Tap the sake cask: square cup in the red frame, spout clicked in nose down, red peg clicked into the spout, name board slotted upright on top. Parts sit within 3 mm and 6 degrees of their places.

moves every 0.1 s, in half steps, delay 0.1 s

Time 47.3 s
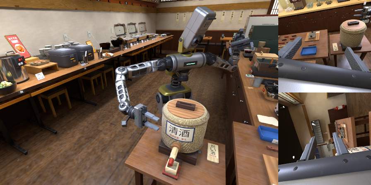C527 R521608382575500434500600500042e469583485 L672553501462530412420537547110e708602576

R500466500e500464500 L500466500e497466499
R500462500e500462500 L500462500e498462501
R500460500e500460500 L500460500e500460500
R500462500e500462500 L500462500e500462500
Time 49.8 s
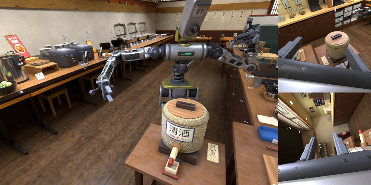C527 R454594429537500407500600500042e455568543 L644539467427530439450537578110e708589518

B500500420
L500500500 B500500420
B500500421
B500500423
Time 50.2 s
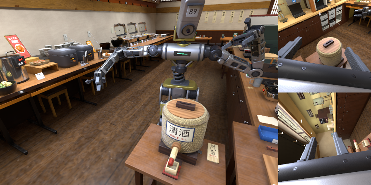C527 R430594465512500401500600500042e459567576 L623539455414530459470537588110e698588488

B500500426
B500500430
R502500499 B500500435
B500500440
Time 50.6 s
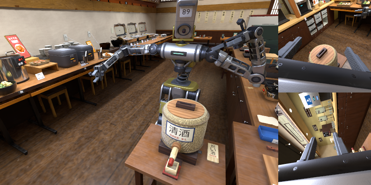C527 R415594505488500401500600500042e469567603 L600539449407530481493537593110e683588465

B500500446
R499500498 B500500452
B500500460
B500500468
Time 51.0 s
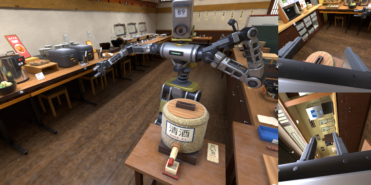C527 R411595529474500403500600500042e479568620 L587539448405530494506537593110e670588452

R501500497 L503500501 B500500476
B500500484
R501500497500498500500
hold
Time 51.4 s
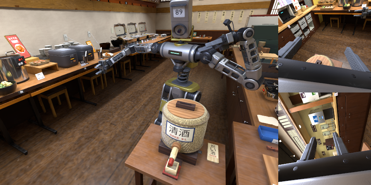C527 R411595535471500404500600500042e483568625 L583539448405530498509537593110e665589447

hold
hold
hold
L505504476
L510508450503498501500
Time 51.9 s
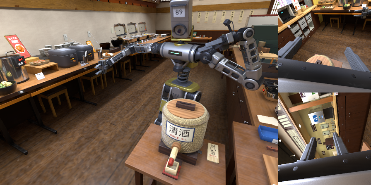C527 R411595535471500404500600500042e483568625 L583539448405530498509537593110e665589448

L516516424508494502500
L520522410514488504500
L522530406521482504500
L523538408525478504500
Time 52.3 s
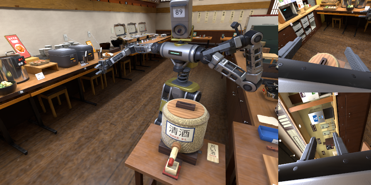C527 R411595535471500404500600500042e483568625 L587543430404528494503529596110e665594451

L524546414526476501500
L525550423525476499500e509516523
L525560428525474499500e509518527
L525568432523474500493e505524529
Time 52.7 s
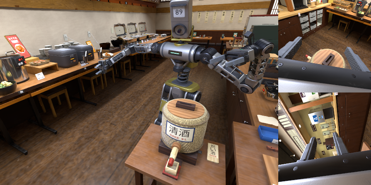C527 R411595535471500404500600500042e483568625 L593556410407530481482507598110e666599456

L528580440522474499500
L528588449520474495496
L528592461519474493500
L525598472517476493496
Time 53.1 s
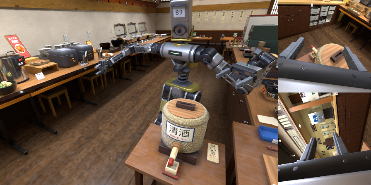C527 R411595535471500404500600500042e483568625 L599575398412537469464492593099e666605464

L524600482515476494500
L523600491512476493496
L521600500509478492500
L519594505509480492500
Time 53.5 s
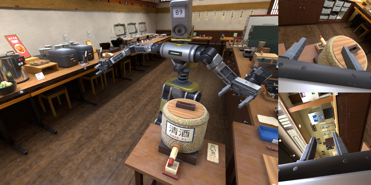C527 R411595535471500404500600500042e483568625 L604598396421544458447486584091e666613477

L512558505506488494500e510502541
Le526478517
Le529470506
L502524503502496499497e518484519
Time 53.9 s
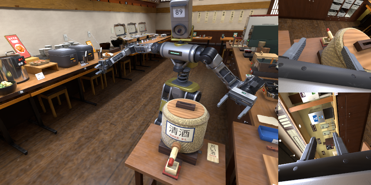C527 R411595535471500404500600500042e483568625 L606605396425548455442485580091e669611482

L509566511504486495500e504506546
L515592519505480493500
L517598525504478491500
L514598529502480492500
